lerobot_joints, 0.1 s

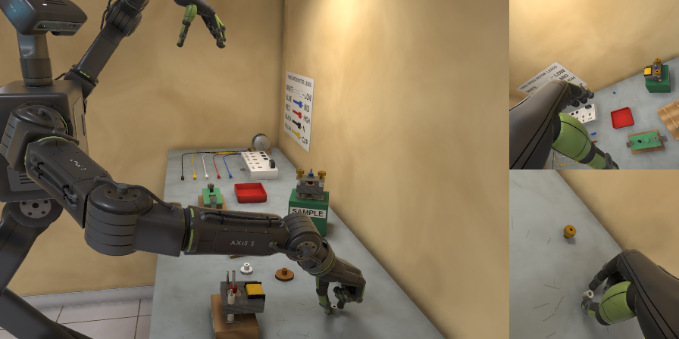R joints 66 61 -75 62 95 -41 -19, 594 -471 20, 4 1 -100, 98 21 4, 7, tips 15 32 124, 16 63 125, 7 43 74, -10 40 66, -22 39 59. L joints 143 19 -90 80 102 -103 68, 423 56 515, 0 0 -100, -99 -14 0, 96, tips 15 12 123, 21 -106 124, 4 -106 125, -13 -107 122, -28 -104 102. Torso joints 428. Base. Camera 234 -1060 530, 28 91 -32, 96 -29 2
{"right_j1.pos": 65.8, "right_j2.pos": 60.9, "right_j3.pos": -75.1, "right_j4.pos": 61.5, "right_j5.pos": 94.7, "right_j6.pos": -40.8, "right_j7.pos": -18.9, "right_grip.pos": 7, "right_thumb_x.pos": 15.4, "right_thumb_y.pos": 31.5, "right_thumb_z.pos": 124.4, "right_index_x.pos": 15.6, "right_index_y.pos": 63.0, "right_index_z.pos": 125.3, "right_middle_x.pos": 6.6, "right_middle_y.pos": 43.4, "right_middle_z.pos": 74.2, "right_ring_x.pos": -10.0, "right_ring_y.pos": 40.0, "right_ring_z.pos": 65.9, "right_little_x.pos": -21.6, "right_little_y.pos": 39.4, "right_little_z.pos": 59.3, "left_j1.pos": 143.4, "left_j2.pos": 19.2, "left_j3.pos": -89.5, "left_j4.pos": 80.3, "left_j5.pos": 102.3, "left_j6.pos": -103.0, "left_j7.pos": 68.3, "left_grip.pos": 100, "left_thumb_x.pos": 15.1, "left_thumb_y.pos": 12.0, "left_thumb_z.pos": 123.1, "left_index_x.pos": 21.1, "left_index_y.pos": -105.7, "left_index_z.pos": 124.2, "left_middle_x.pos": 4.0, "left_middle_y.pos": -106.2, "left_middle_z.pos": 125.3, "left_ring_x.pos": -12.5, "left_ring_y.pos": -106.9, "left_ring_z.pos": 121.5, "left_little_x.pos": -28.1, "left_little_y.pos": -104.4, "left_little_z.pos": 102.2, "t1.pos": 428.3, "forward.pos": 0.0, "left.pos": 0.0, "turn_left.pos": 0.0}

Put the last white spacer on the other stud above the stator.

{"right_j1.pos": 65.8, "right_j2.pos": 60.9, "right_j3.pos": -75.1, "right_j4.pos": 61.5, "right_j5.pos": 94.7, "right_j6.pos": -40.8, "right_j7.pos": -18.9, "right_grip.pos": 1, "right_thumb_x.pos": 15.4, "right_thumb_y.pos": 35.0, "right_thumb_z.pos": 124.5, "right_index_x.pos": 15.6, "right_index_y.pos": 58.4, "right_index_z.pos": 125.3, "right_middle_x.pos": 6.5, "right_middle_y.pos": 43.4, "right_middle_z.pos": 74.3, "right_ring_x.pos": -10.0, "right_ring_y.pos": 40.0, "right_ring_z.pos": 65.9, "right_little_x.pos": -21.3, "right_little_y.pos": 39.5, "right_little_z.pos": 59.3, "left_j1.pos": 143.4, "left_j2.pos": 19.2, "left_j3.pos": -89.5, "left_j4.pos": 80.3, "left_j5.pos": 102.3, "left_j6.pos": -103.0, "left_j7.pos": 68.3, "left_grip.pos": 100, "left_thumb_x.pos": 15.1, "left_thumb_y.pos": 12.0, "left_thumb_z.pos": 123.1, "left_index_x.pos": 21.1, "left_index_y.pos": -105.7, "left_index_z.pos": 124.2, "left_middle_x.pos": 4.0, "left_middle_y.pos": -106.2, "left_middle_z.pos": 125.3, "left_ring_x.pos": -12.5, "left_ring_y.pos": -106.9, "left_ring_z.pos": 121.5, "left_little_x.pos": -28.1, "left_little_y.pos": -104.4, "left_little_z.pos": 102.2, "t1.pos": 428.3, "forward.pos": 0.0, "left.pos": 0.2, "turn_left.pos": 0.0}
